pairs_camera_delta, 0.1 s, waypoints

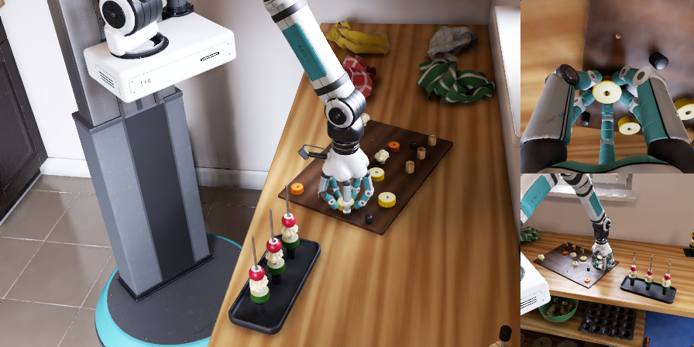R 199 64 1493, 8 80 59, 96 -21 16, 34, tips 0 -26 147, 23 -8 147, 14 20 147, -14 20 147, -23 -7 147. Base. Camera 1797, -8 -80 -59

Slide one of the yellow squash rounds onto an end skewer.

position x=-16 y=-50 z=-62 rotation rx=+0.3 ry=-0.5 rz=-0.6 grip=-14 thumb thumb_x=+0 thumb_y=+9 thumb_z=-4 index index_x=-11 index_y=+4 index_z=-6 middle middle_x=-9 middle_y=-11 middle_z=-6 ring ring_x=+8 ring_y=-11 ring_z=-7 little little_x=+13 little_y=+4 little_z=-7 | base forward=+0 left=-1 turn_left=+0.0
